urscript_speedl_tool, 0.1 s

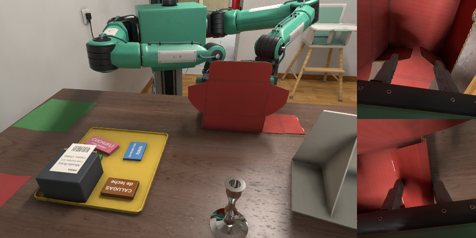R 109 453 779, -3 99 -13, -99 -1 14, 49. L 289 422 758, -1 100 -1, 14 1 99, 65. Base. Camera 504, -1 54 84, 100 2 0

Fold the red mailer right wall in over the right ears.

speedl(in_tool([0.011, 0.010, 0.027, -0.02, 0.69, -0.04]), a=5) # right
rq_move(143) # right
speedl(in_tool([0.000, 0.000, 0.000, 0.00, 0.00, 0.00]), a=5) # left
rq_move(102) # left
set_base([0.000, 0.000, 0.00])
